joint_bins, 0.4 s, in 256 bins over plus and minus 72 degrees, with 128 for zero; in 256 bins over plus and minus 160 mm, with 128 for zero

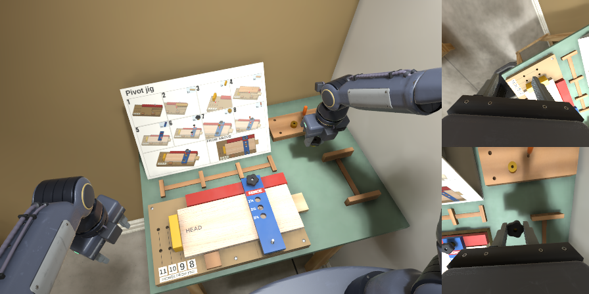R joints -21 37 -22 98 -11 42 12, 511 -180 979, 12 0 -99, -2 -100 0, 33. L joints 99 23 88 114 -46 69 -119, 329 393 1040, 0 0 -100, 81 -59 0, 73. Torso joints 578. Base. Camera 81 177 1673, 57 -10 -82, -23 -97 -4

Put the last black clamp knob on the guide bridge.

138 119 154 145 115 125 65 1 128 128 128 128 128 128 128 169 128 128 128 128
